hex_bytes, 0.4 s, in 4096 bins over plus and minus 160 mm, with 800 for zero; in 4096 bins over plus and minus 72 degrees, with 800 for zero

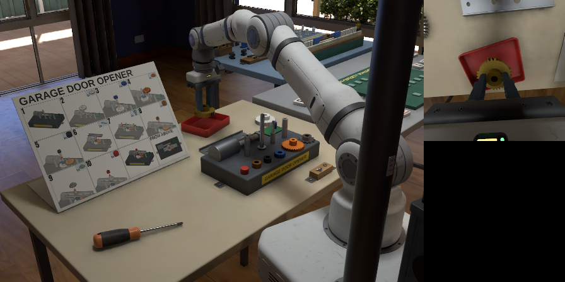R -39 563 1425, -1 100 0, -73 0 -68, 31. Base. Camera 645, -1 44 90, 100 3 0

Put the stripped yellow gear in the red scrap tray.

7F87FD9C8800800800CD2800800800
